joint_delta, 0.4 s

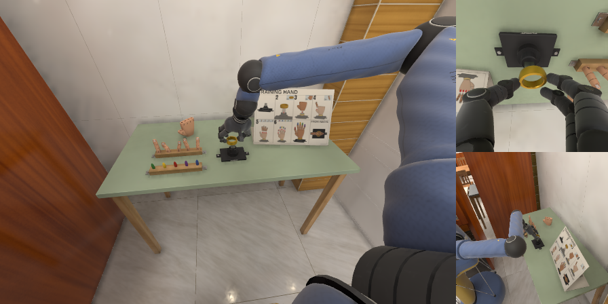R joints 118 50 -113 126 -71 -18 87, 753 -260 111, 52 -2 -85, 20 98 10, 44, tips 0 -34 176, 15 37 178, -15 28 177. Torso joints 496. Base. Head -18 39. Camera 137 -33 562, 73 -24 -64, -32 -95 0

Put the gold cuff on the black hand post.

R488511498507510478506485t500507498i500489498m500500500 B500500500 E501500
